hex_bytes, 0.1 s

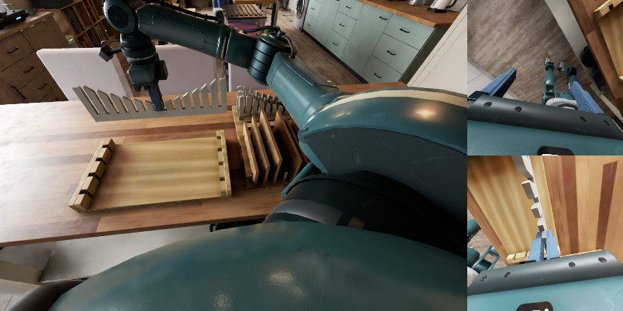R -208 294 446, 1 100 0, -11 0 99, 7. L -376 173 -50, 0 100 0, 70 0 72, 110. Base. Head -46 49. Camera 468, 0 75 66, 100 0 0

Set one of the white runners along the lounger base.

8BA7E27F3800800800FF6800800800800800800000800800800800800
